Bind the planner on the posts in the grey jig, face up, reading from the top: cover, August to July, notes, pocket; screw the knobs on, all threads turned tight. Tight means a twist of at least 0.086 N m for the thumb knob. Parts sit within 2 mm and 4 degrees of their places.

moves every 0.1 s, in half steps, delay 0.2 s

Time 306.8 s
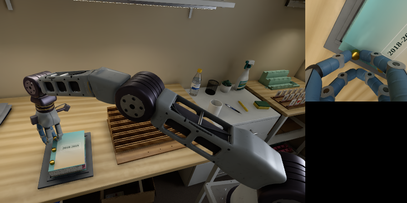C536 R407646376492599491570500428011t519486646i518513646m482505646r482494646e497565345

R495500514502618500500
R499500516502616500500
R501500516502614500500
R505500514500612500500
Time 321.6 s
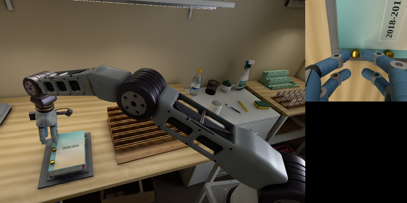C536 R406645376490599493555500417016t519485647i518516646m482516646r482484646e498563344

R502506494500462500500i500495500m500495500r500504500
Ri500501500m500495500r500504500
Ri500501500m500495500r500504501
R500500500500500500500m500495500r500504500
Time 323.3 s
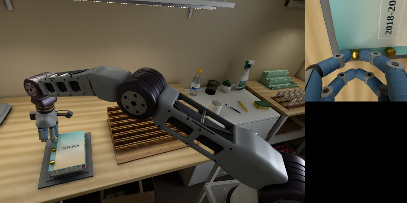C536 R405646379488599501494500400011t519486646i518513646m482504646r482494646e498561343

R507500516502612500500
R511500513500614500500
R513500511500614500500
R515500509502614498500
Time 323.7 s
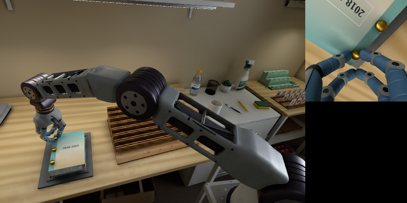C536 R407646381491599509428500431011t519487646i518513646m482504646r482494646e497561342

R516500505502616498500
R516500501500618500500
R516500497500618500500
R516500495502618498500
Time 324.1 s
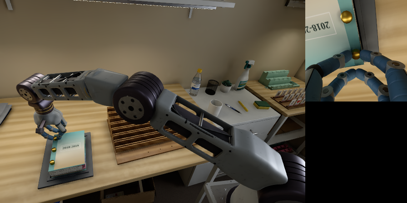C536 R410646383501599512401500511011t519487646i518513646m482504646r482494646e496565342

R513500491502618498500
R511500489500618500500
R509500487500618500500
R505500486502620500500
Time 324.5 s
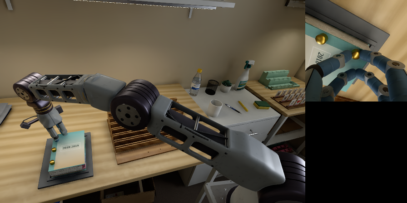C536 R413646381510599507446500584011t519487646i518513646m482504646r482494646e494571343

R501500484502620500500
R499500484500618500500
R495498484500618500500
R491498487502618500500
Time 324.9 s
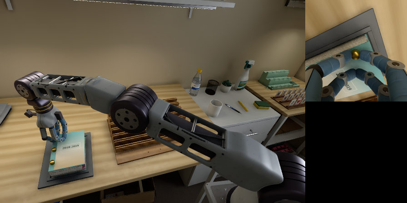C536 R414646377511599496531500595011t519486646i518513646m482504646r482494646e494575344

R489500489502618500500
R487500493500620500500
R486500495500620500500
R486498497502608500500t500508496i500487495m500488494r500512494
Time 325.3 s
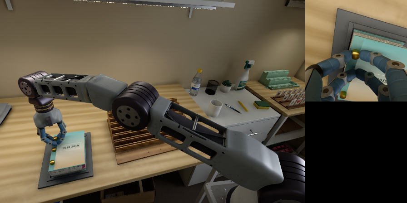C536 R411646375504599489594500535011t519486646i518513646m482504646r482494646e495572345

R490498501502578500500t500502499i500497499m500497499r500503499
R494500500500546500500t500499500i500501500m500501500r500499500
R496500500500520500500
Ri500501500r500499500
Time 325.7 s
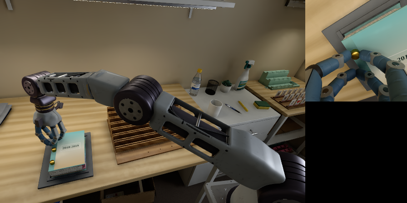C536 R409646374497599488597500474014t519484646i518514647m482506646r482492646e496568345

R500500500t500499500m500501500
Rt500496500i500503500m500503500r500497500
Rt500493500i500507500m500509500r500491500
Rt500495500i500506500m500512500r500490500
Rt500499500i500503500
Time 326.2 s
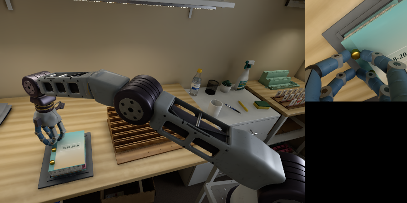C536 R408646374497599488596500473019t519482646i518516647m482508646r482490646e496568345

R502500500500486500500t500502500i500499500
R508496499500444500500i500499500
R512494499498406500500r500499500
R514496503498390500500
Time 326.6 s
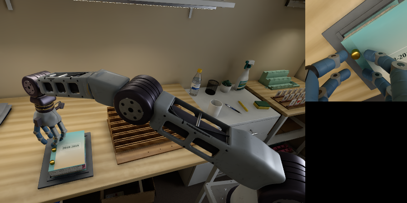C536 R409646374498599488599500483025t519480646i518520647m482519646r482481646e496569345

R514500505498388500500
R513500507498386500500
R511500511500386500500
R507502514500388500500
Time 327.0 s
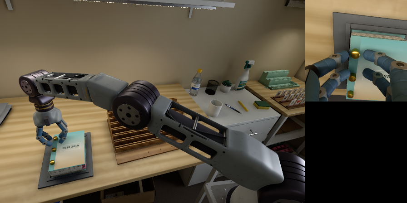C536 R412645375507599490580500560024t519480646i518520647m482519646r482481646e494574345

R505500514498388500500
R503500514498388500500
R501498514500388500500
R495500514500386500500
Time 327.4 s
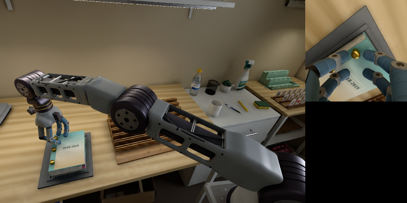C536 R414645379512599500497500600024t519480646i518520647m482519646r482481646e494574344

R493502513498386500500
R491500511498388500500
R489498509500388500500
R486500507500388500500
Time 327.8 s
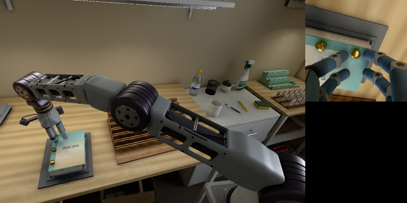C536 R413645381509599508430500571024t519480646i518520647m482519646r482481646e495569342

R486498503498386502500
R486500499498386500500
R486500497500388500500
R486502495500388500500
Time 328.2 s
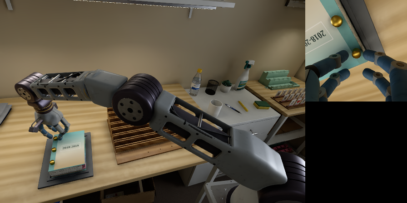C536 R410645383499599512400500494024t519480646i518520647m482519646r482481646e496563342

R487498493498388500500
R489500489498388500500
R493500486498386500500
R495500486498386500500
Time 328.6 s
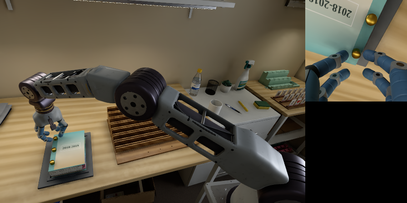C536 R406645381491599508438500422024t519480646i518520647m482519646r482481646e498561342

R499500486498388500500t500502500i500497500m500498500r500502500
R501500486498388502500t500505500i500495500m500496500r500504500
R505500486498386502500i500495500m500496500r500504500
R507502487500386500500t500505500i500495500m500496500r500504500
